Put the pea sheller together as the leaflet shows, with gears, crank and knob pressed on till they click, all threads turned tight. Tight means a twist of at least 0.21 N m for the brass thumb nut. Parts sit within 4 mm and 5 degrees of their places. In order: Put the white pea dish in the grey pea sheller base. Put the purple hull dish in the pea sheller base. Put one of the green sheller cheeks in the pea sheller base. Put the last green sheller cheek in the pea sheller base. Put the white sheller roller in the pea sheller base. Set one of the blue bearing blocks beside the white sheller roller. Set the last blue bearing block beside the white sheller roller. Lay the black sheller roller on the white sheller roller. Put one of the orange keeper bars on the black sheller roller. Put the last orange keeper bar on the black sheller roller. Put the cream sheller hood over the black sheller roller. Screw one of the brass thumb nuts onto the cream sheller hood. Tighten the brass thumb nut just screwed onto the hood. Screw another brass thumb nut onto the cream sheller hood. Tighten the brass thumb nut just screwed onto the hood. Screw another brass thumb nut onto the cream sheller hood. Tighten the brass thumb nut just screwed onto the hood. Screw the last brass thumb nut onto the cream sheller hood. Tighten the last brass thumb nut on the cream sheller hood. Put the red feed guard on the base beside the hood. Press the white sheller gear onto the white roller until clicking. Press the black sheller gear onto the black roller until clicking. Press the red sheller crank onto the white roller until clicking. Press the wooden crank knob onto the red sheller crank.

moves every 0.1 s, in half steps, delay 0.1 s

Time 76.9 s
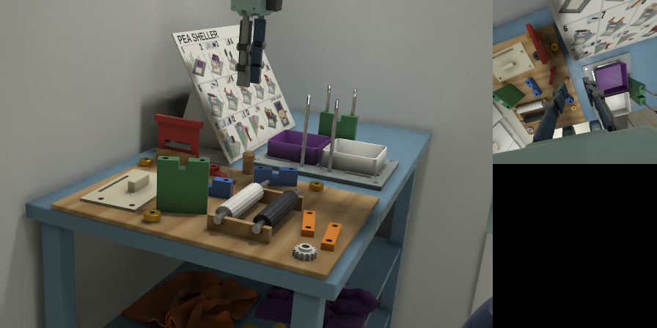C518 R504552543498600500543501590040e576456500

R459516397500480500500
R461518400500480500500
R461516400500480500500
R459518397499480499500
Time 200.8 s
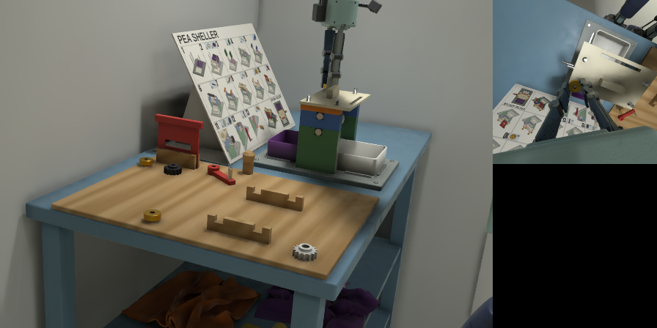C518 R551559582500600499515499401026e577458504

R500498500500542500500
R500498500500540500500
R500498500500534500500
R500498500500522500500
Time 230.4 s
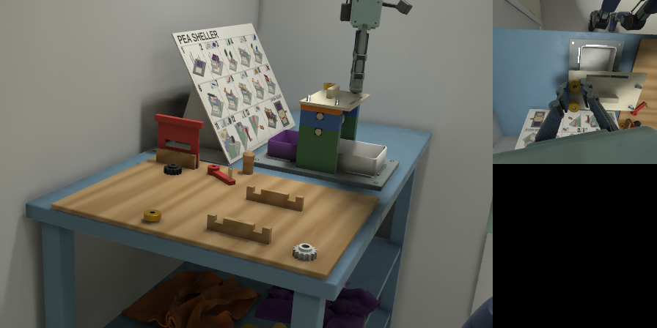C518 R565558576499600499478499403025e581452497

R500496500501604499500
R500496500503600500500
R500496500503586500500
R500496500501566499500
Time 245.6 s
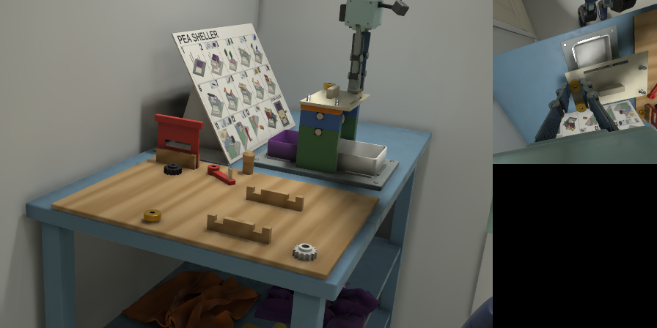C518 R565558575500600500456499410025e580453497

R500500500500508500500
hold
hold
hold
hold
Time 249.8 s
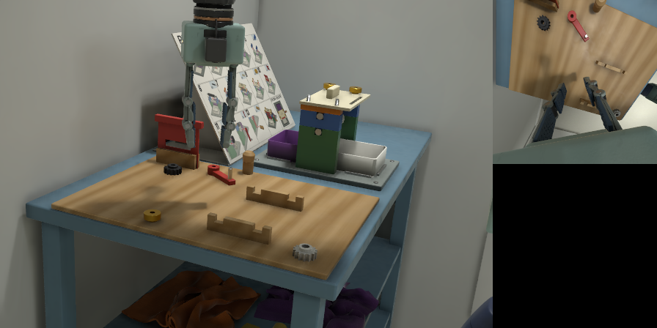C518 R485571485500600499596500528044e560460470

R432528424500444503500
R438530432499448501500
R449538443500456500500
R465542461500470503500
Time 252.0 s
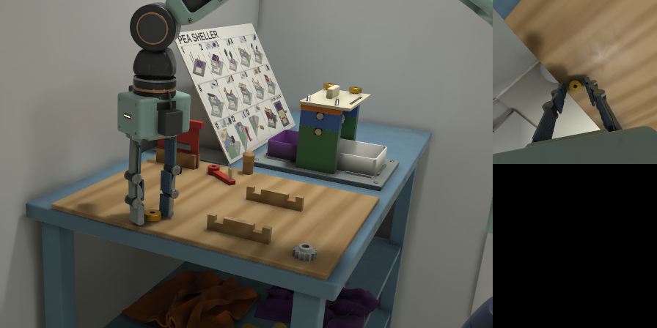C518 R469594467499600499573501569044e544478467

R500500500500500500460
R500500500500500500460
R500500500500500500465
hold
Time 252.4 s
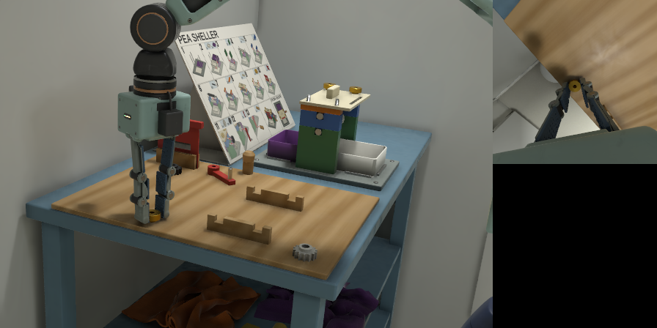C518 R469594467499600499573501569025e544478467

hold
hold
hold
R500486500
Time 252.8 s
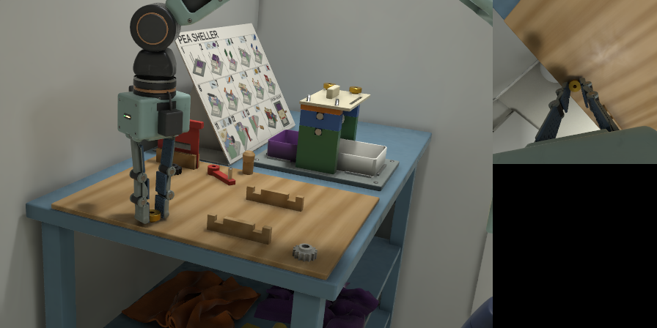C518 R469594467499600499573501569025e544478467

R503472503500498500500
R512454511500488500500
R526448523501476499500
R542452538501460499500
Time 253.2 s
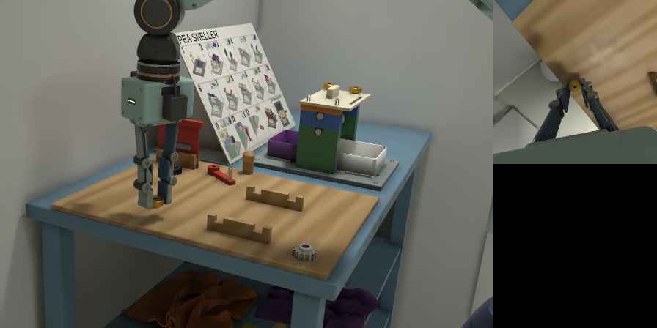C518 R471585470499600499566501575025e548472468

R557464551499444499500
R563470559499436499500
R566470562500434497500
R563470559501434499500
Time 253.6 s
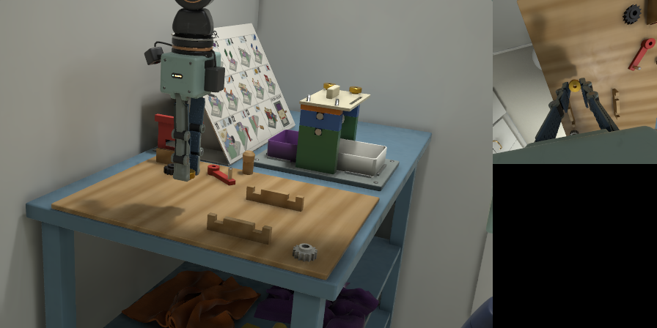C518 R485578482499600499526501597025e559462477

R565472560501434499500
R565472560500434497500
R565470560500434497500
R565470560499434499500
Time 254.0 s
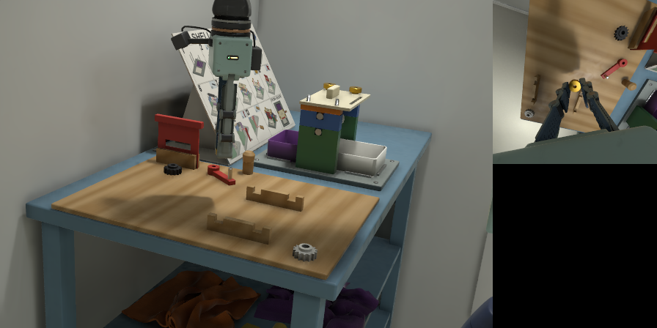C518 R499572495499600500476500597025e571454485

R566470559499432499500
R568470560500432500500
R568470560501432499500
R565470560501434499500
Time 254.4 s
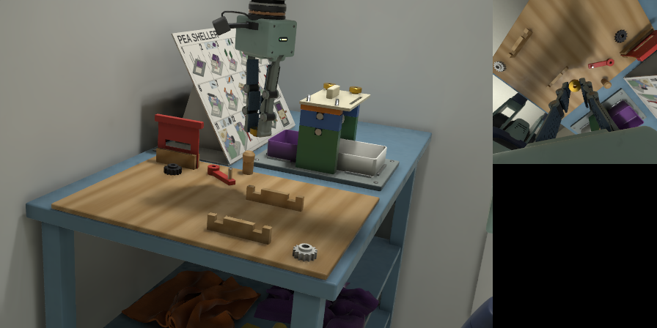C518 R513565508499600500431499573025e585448489

R565470560500434497500
R568470560500432497500
R568470560500432500500
R565470560500434500500
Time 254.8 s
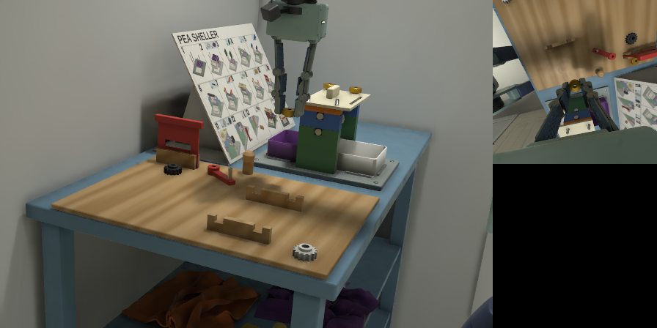C518 R528559521499600500405499530025e596444490

R565470560501434499500
R563472559500434497500
R561474556500436497500
R553476550501444499500
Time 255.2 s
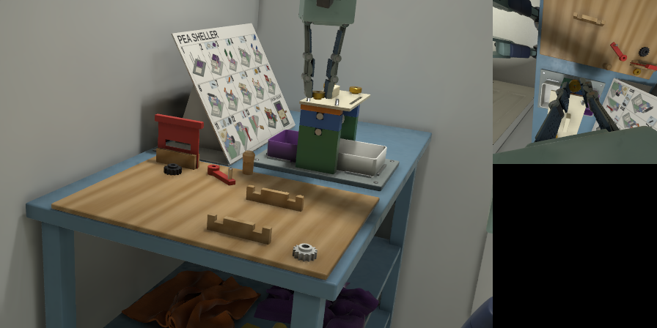C518 R542552534500600500402500482025e604442490

R543480539500454500500
R533496527500468500500
R520510519501480499500
R509514510501490499500
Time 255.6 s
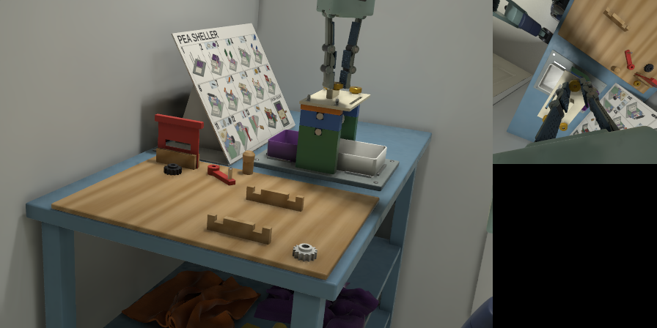C518 R549551541500600500409500459025e607441489

R503512503
hold
hold
hold
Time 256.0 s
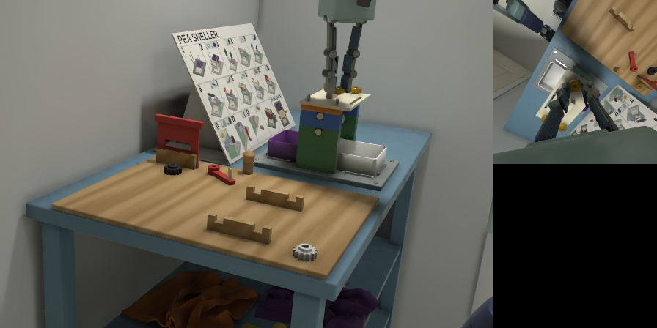C518 R549553541500600501410500456025e607441490

hold
R500500500500498500500
hold
R500500500500500500500
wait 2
R501504499
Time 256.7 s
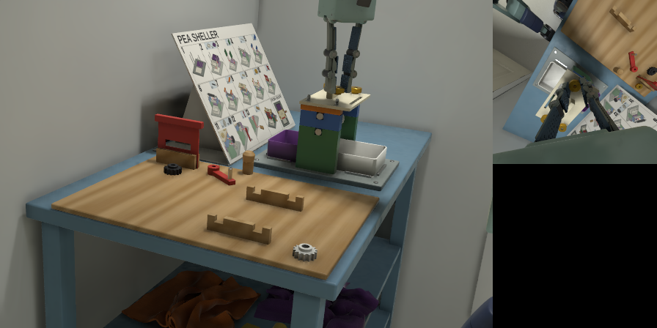C518 R549553541500600501410500455025e607441490

R503508497
R503510497
R501510499500502500500
R500510500
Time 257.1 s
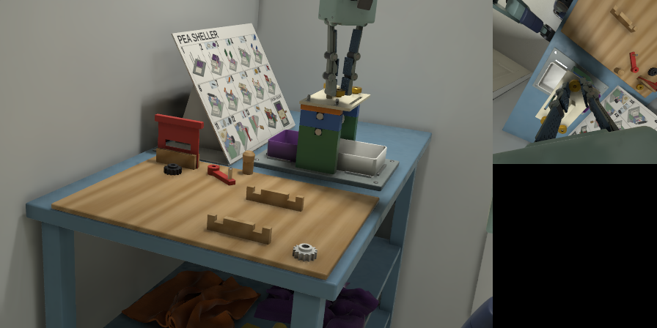C518 R550554541500600501410500455025e607442491

R499510501
R500510500
R500510500
R500508500
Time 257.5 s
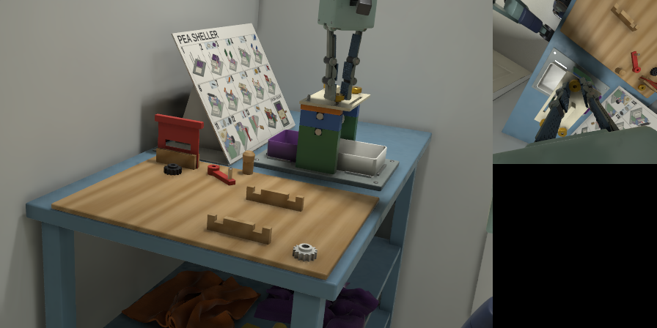C518 R550556541500600501410500456025e607442492

R500500500
hold
hold
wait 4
R500500500500510500500
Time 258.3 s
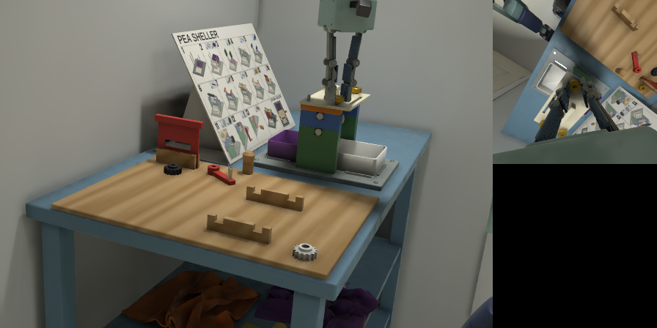C518 R550557541500600501410500456025e607442492

R500500500500524500500
R500500500500558500500
R500500500500592500500
R500500500500606500500
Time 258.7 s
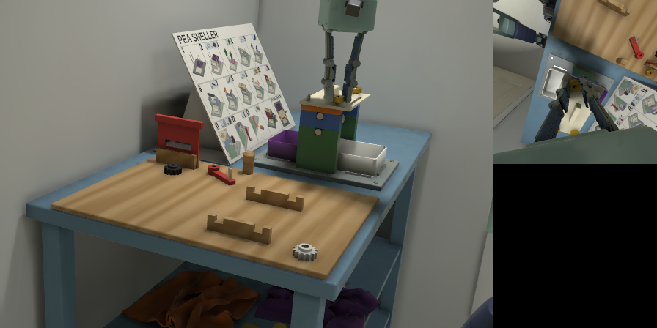C518 R550557541500600500401500487025e606442492

R501502499501608501500
R501502499501610501500
R500502500500608500500
R500502500500606500500
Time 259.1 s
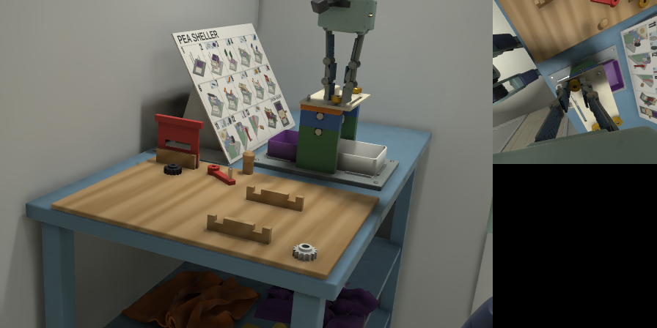C518 R550557541500600501430500572025e604442489

R500500500500608500500
R501500499500610500500
R501500499501610501500
R501500499501608501500
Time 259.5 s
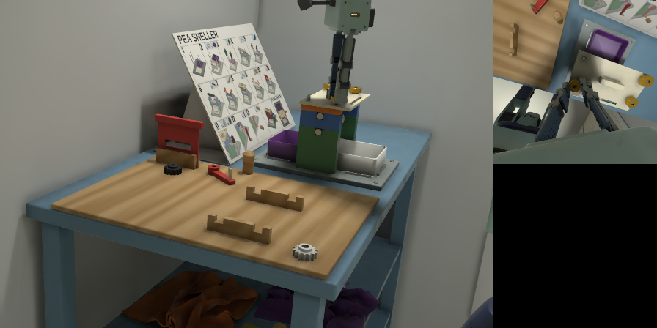C518 R550557541500600500505500600025e602442488

R501500499500608500500
R500500500500608500500
R501500499500610500500
R501500499500608500500
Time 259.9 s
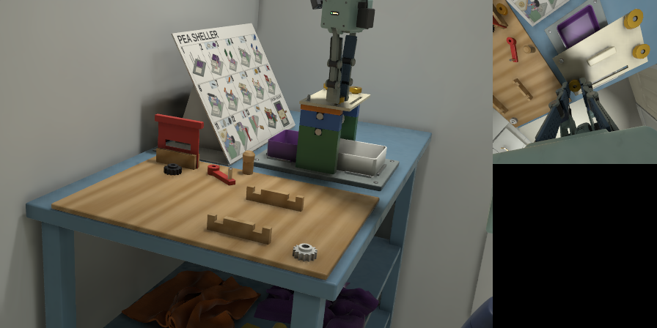C518 R550557541500600500569500572025e601442487

R501500499500608500500
R501500499501610501500
R501500499501610501500
R501500499500610500500
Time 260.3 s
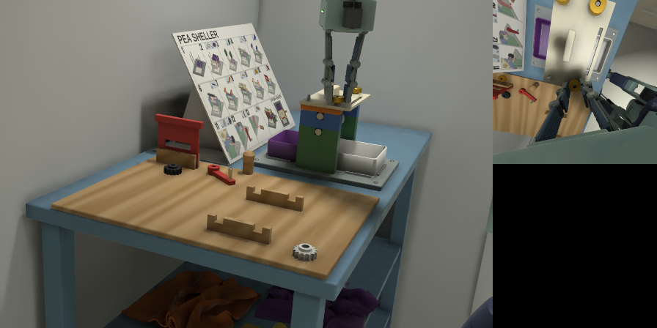C518 R550557541500600500600500498025e599442485

R500500500500608500500
R501500499500610500500e499500499
R501500499501608501500
R501500499501610501500
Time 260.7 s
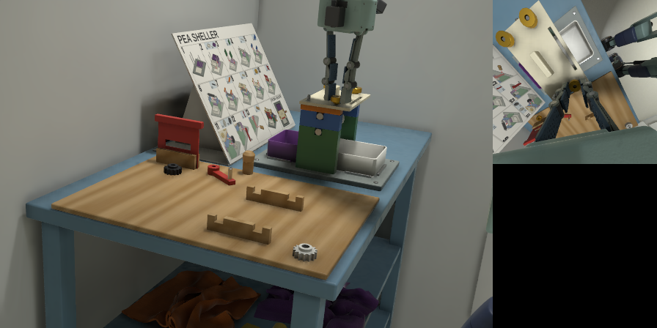C518 R550557541500600500567500426025e598442484

R501500499501610501500
R501500499500610500500
R500500500500606500500
R501500499501590501500
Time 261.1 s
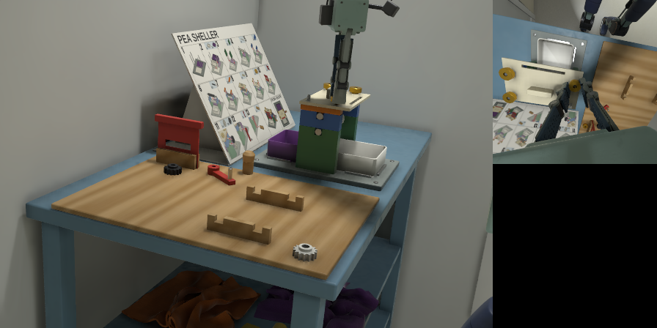C518 R550557541500600500481500402025e596442483

R501500499501566501500
R500500500500536500500
hold
hold
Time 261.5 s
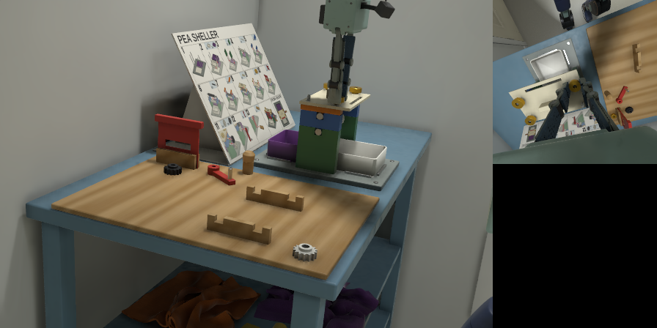C518 R550557541499600500452500412025e596442482

R500500500500490500511
R501500499500474500500
R500500500500440500500
R500500500500410497500
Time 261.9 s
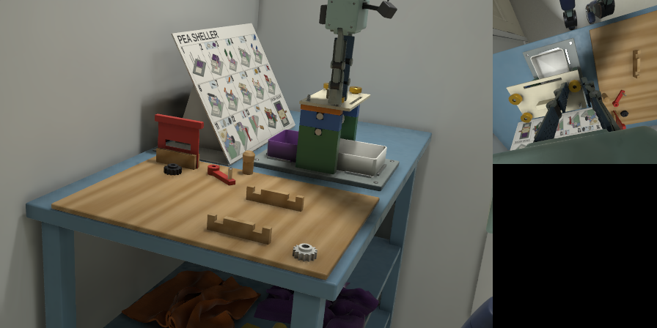C518 R550557541499600500465500406036e596442482

R500500500500394497500
R500500500500392500500
R500500500499392501500
R501500501499392499500
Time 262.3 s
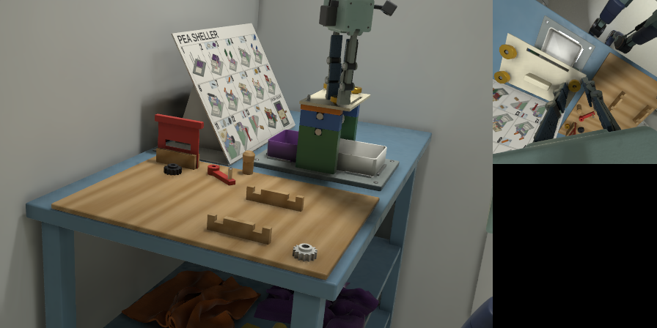C518 R550557541500600501542501409036e597442483

R499500501499390499500
R500500500500392500500
R500500500500392500500
R500500500500392500500
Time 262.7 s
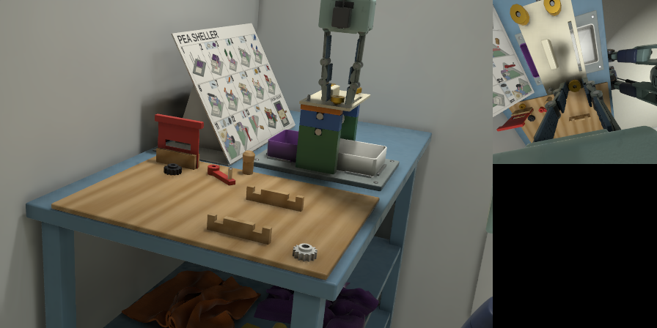C518 R550557541500600501598500479036e599442485

R500502500500390500500
R500500500499394499500
R500500500499394499500
R500500500500394500500
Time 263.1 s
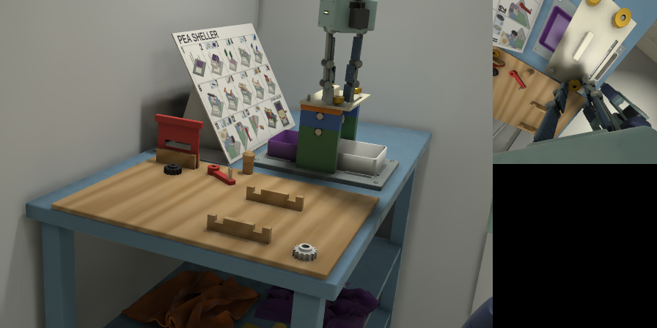C518 R550557541500600500587500550036e600442486

R500500500500392500500
R500500500500390500500
R500500500500392500500
R500500500500392500500
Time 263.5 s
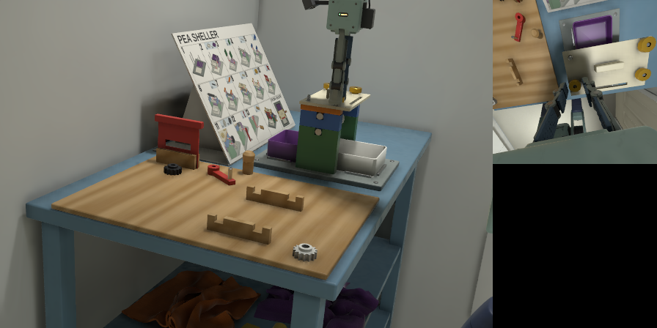C518 R550557541500600500523500597036e601442487

R500500500500390500500
R500500500500390500500
R500500500500392500500e511500512
R500500500501392499500
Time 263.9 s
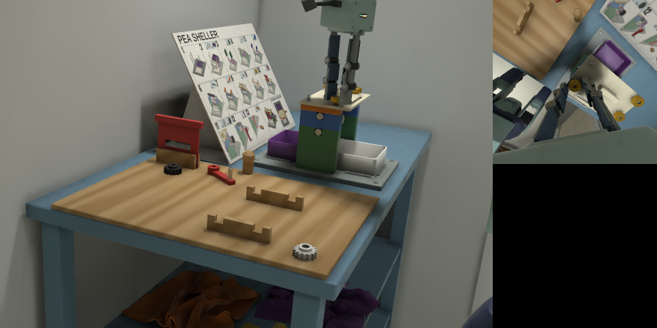C518 R550557541499600500443499582036e603442489

R500500500501392499500
R499500499500392500500
R500500500500392500500
R500500500500394500500
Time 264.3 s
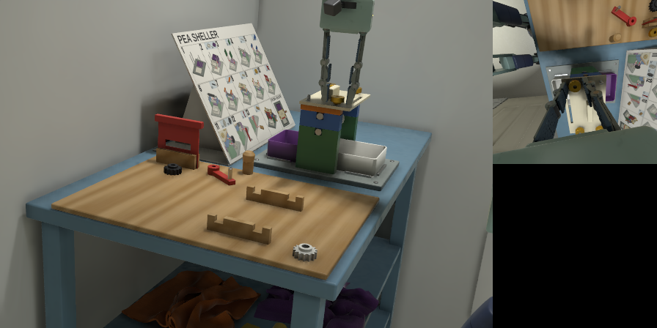C518 R550557541500600501400500505036e605442491

R500500500500412500500
R500500500500434500464
R500500500500474500500
R500500500500512500500
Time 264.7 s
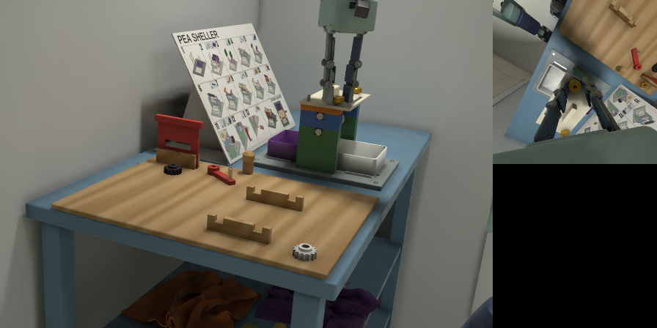C518 R550557541499600501409500458029e606442492

R500500500500556500500
R500500500500588500500
R500500500500600500500
R500500500500600500500
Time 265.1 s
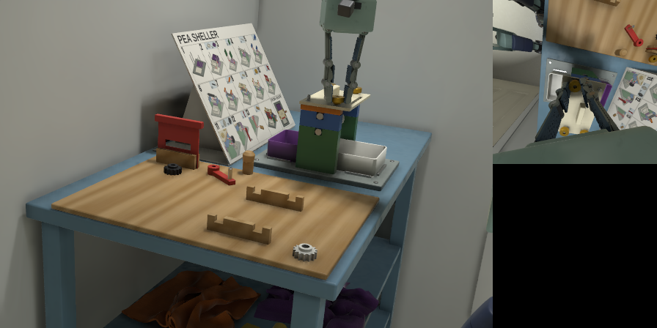C518 R550557541500600501400500504025e605442491

R500500500500604500500
R500500500500602500500
R500500500500602500500
R500500500500604500500
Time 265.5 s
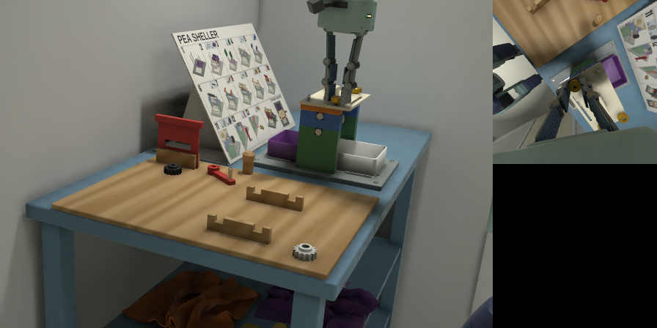C518 R550558541500600500439500580025e603442489

R501500499500602500500
R501500499500602500500
R501500499500604500500
R501500499501602501500
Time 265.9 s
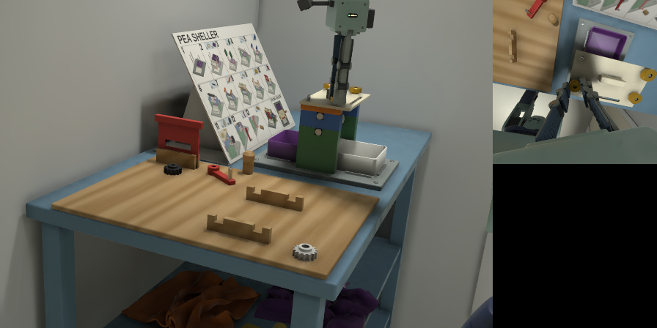C518 R549558541500600500503500600025e602442488

R501500499501602501500
R501500499500604500500
R501500499500604500500
R501500499500604500500e500500497
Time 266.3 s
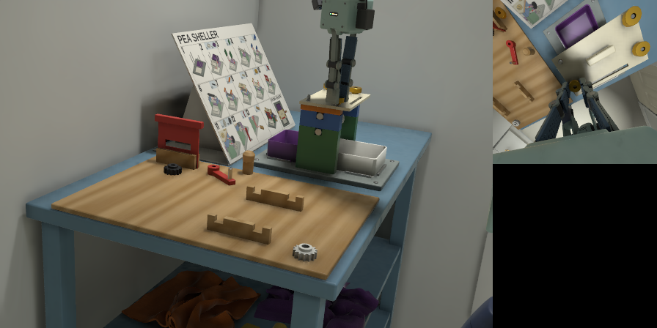C518 R550558541500600501578500562025e600441486

R501500499500604500500
R501500499500604500500
R501500499500604500500
R501500499500602500500
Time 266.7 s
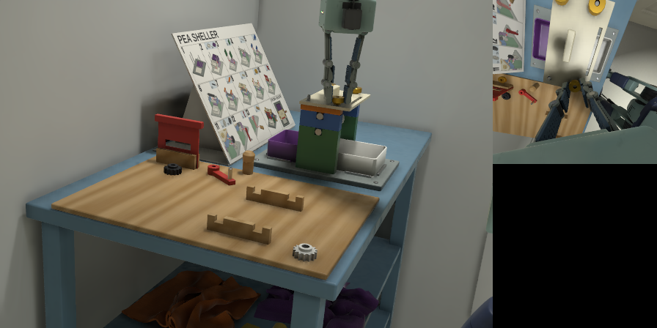C518 R550558541500600500600500498025e600442486

R501500499501602501500
R501500499501604501500
R501500499501602501500
R501500499501602501500
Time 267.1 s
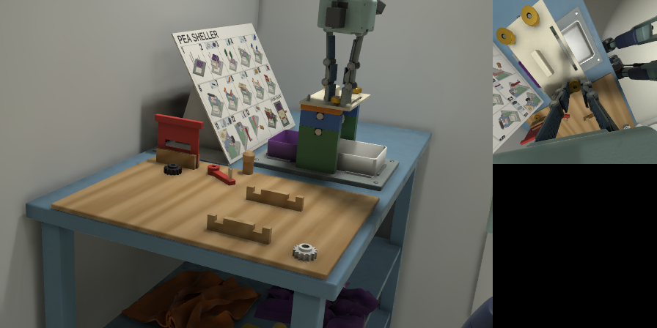C518 R550558541500600500562500422025e598442484

R500500500501600501500
R500500500501604501500
R500500500501602501500
R500500500501600501500
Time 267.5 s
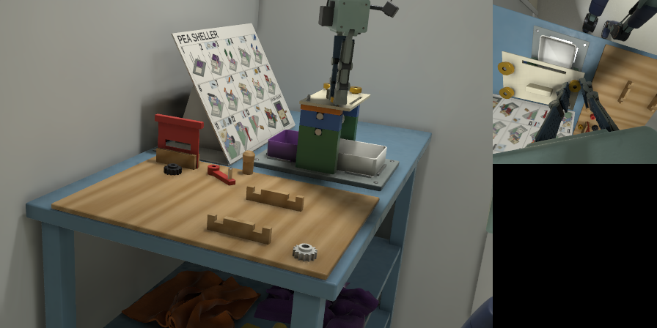C518 R550558541500600500491500400025e596442483

R500500500501586501500
R500500500501564501500
R500500500500536500500
hold
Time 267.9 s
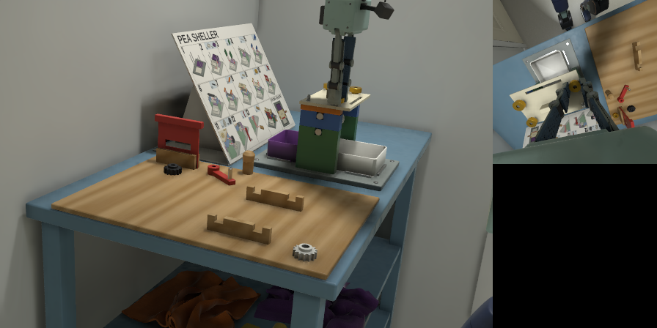C518 R550558541499600500446500416025e595442482

hold
R500500500500490500511
R500500500500476500500
R500500500501444499500
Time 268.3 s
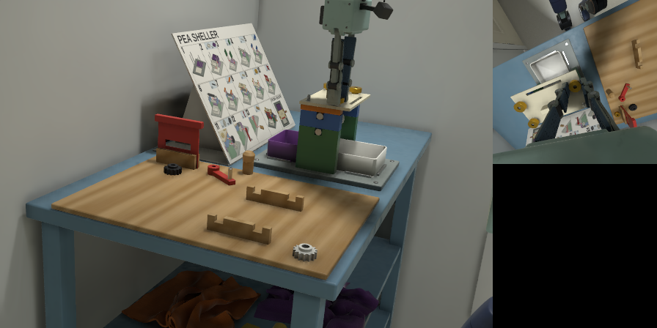C518 R550558541499600500449500414033e595442482

R500500500501412499500
R500500500499400499500
R500500500499398499500
R500500500500396500500
